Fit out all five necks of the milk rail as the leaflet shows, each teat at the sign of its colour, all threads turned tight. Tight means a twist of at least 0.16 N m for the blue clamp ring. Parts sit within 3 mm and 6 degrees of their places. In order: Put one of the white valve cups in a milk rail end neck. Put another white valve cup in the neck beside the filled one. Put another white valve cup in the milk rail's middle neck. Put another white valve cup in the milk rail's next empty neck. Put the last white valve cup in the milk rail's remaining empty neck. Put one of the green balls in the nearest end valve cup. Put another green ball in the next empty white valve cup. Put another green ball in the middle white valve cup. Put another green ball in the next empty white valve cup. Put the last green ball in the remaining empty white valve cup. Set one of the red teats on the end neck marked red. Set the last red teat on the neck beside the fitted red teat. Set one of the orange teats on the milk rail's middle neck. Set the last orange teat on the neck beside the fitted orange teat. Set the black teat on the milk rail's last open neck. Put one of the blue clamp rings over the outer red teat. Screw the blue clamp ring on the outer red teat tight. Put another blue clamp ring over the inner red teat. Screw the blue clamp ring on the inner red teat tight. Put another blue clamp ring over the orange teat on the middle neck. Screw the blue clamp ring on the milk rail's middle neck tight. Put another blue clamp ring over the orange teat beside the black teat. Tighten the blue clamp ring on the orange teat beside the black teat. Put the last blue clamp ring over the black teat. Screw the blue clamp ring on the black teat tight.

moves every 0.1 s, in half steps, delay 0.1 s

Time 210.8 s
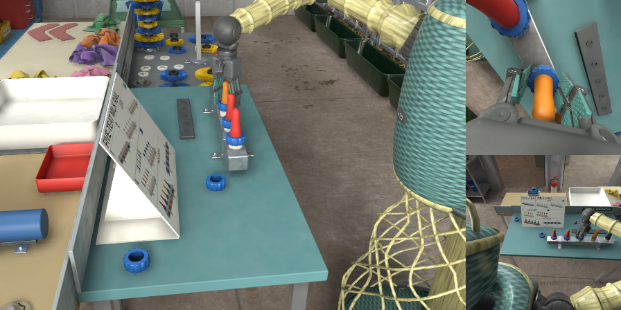C530 R498650604500600500430500572053e584573686

R502500500500598500500e500496498
R502500500500598498500
R502500500500600498500e498498498
R502500500500598500500
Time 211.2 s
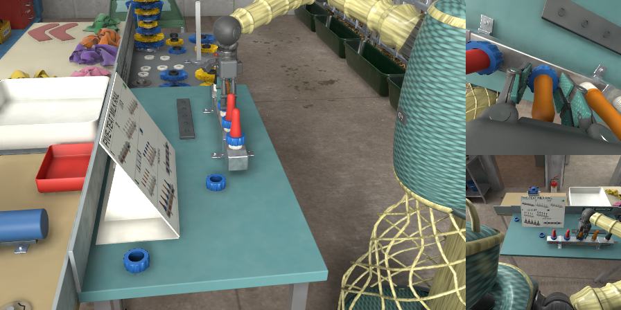C530 R498650604500600500498500600053e584572686

R502500500500598500500e500500500
R502500498500598498500
R502500498500600500500e500500500
R502500498500600500500
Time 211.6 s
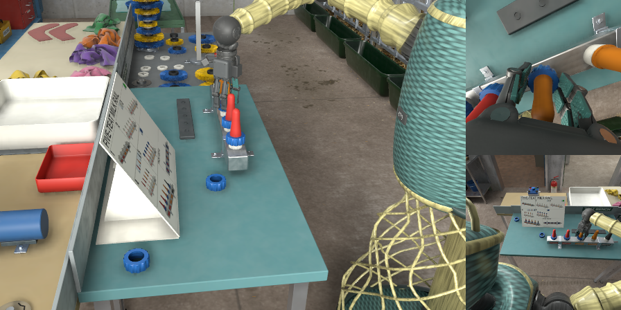C530 R498650604500600500568500574053e584571686

R502500498500598500500
R502498498500598500500e500498500
R502498498500598500500
R502498498500590500510
